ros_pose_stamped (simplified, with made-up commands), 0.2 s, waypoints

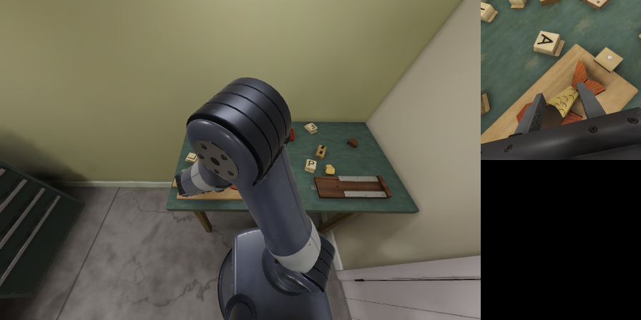R 365 225 64, 53 -32 -78, -52 -85 0, 50. Base. Camera 14 154 673, 58 -1 -81, -1 -100 0
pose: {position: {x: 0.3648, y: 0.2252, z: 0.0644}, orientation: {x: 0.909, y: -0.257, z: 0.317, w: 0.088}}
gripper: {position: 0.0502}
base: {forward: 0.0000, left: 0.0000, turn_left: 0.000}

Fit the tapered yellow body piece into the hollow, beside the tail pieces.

pose: {position: {x: 0.3647, y: 0.2261, z: 0.0629}, orientation: {x: 0.909, y: -0.257, z: 0.317, w: 0.086}}
gripper: {position: 0.0371}
